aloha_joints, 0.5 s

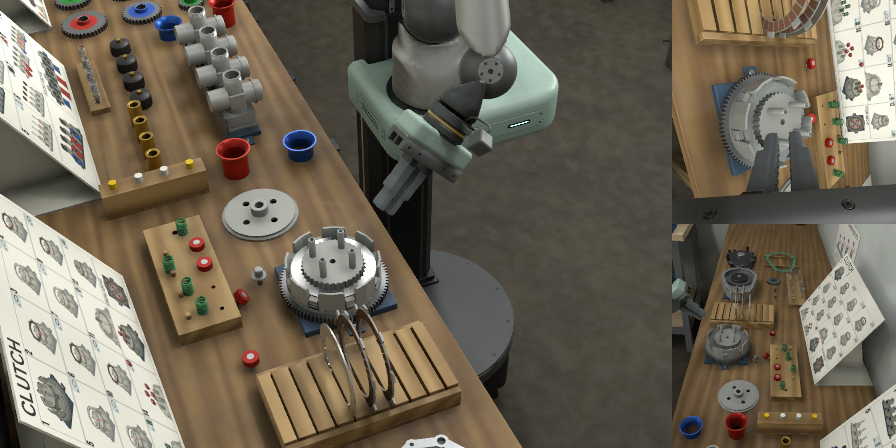R joints 18 8 5 140 -82 43 57, 378 -231 147, 15 -72 -68, -7 -69 72, 9. Torso joints 484. Base. Camera 1284 -608 1024, -69 23 -68, 36 93 -5
[0.311, 0.147, 0.088, 2.441, -1.429, 0.755, 0.991, 0.08, 0.484, 0.000, 0.000, 0.000]

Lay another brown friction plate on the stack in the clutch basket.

[0.526, 0.048, 0.009, 2.229, -0.438, 0.456, -0.165, 0.12, 0.484, 0.000, 0.000, 0.000]
